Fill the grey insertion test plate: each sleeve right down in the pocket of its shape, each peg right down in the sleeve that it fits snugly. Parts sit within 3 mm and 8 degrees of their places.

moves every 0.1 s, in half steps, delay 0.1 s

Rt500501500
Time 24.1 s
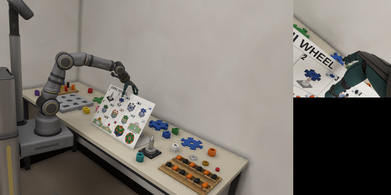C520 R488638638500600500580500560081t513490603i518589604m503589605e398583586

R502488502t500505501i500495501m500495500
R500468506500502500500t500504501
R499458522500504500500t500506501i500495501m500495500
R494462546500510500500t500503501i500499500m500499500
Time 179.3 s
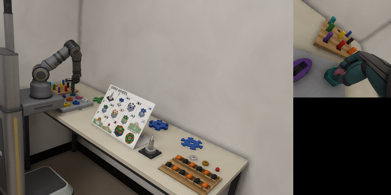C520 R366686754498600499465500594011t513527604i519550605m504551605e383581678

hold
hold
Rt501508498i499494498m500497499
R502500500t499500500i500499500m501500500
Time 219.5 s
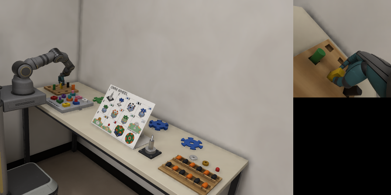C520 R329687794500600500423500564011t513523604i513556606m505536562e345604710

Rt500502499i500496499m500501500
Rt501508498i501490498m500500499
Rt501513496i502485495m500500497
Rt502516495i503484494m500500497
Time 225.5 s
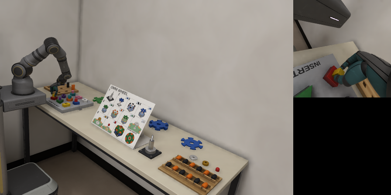C520 R338686721500600501407500537006t513526604i513551605m506538553e354579664

hold
Rt502512496i501489496
R500500500t501504499i501496499
Rt500499500i500501500
R500498500t500498500i500501500
R502498500t500498500i500502500
R502492500t500498500i500502500
R502472502t500495500i500506500m500500501
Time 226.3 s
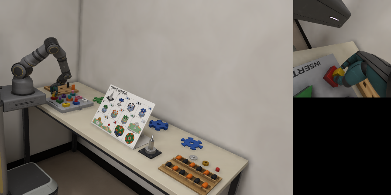C520 R338686721500600501407500537010t512524604i513554605m506538553e354579664

R502452506500504500500t500497500i500503500m500499504
R505444522500512500500t500493500i500508500m500500505
R510450540500522500500t501489500i500511500m500500505
R515464569500540500500t501489500i500512500m500500505
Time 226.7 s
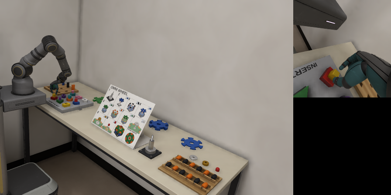C520 R339679723501600501408500540018t512518604i513560605m506537557e350575663

R520474591500556500500t500492500m500499504
R522482605500570500500m500499503
R524484607500578500500
R524486605500582500500
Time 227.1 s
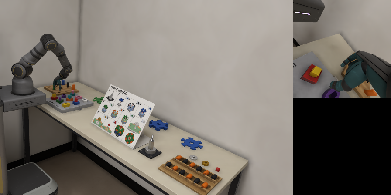C520 R342675737501600500424501565032t513509604i513570605m506536561e348574667

R524488601500584500500
R524492597502584500500
R522494595502584498500
R522496593502584498500
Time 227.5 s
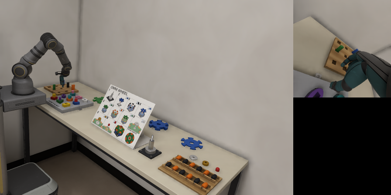C520 R346673753500600499461501592032t513509604i513570605m506536562e345573675

R522498593500584498500
R522500593500582498500
R520500591502578498500
R520500591502574498500
